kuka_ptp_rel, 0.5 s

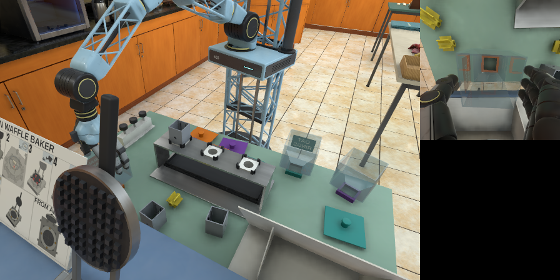R joints 0 61 14 64 -15 57 -87, 916 99 153, 0 0 -100, -20 98 0, 138, tips 0 -82 176, 30 79 178, 0 79 178, -30 79 178. Torso joints 516. Camera 1123 800 732, -58 -54 -61, -69 72 2

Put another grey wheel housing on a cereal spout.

PTP_REL {A1 0.21, A2 -2.83, A3 0.53, A4 -0.54, A5 0.45, A6 3.41, A7 -0.30}
GRIP(138.4)
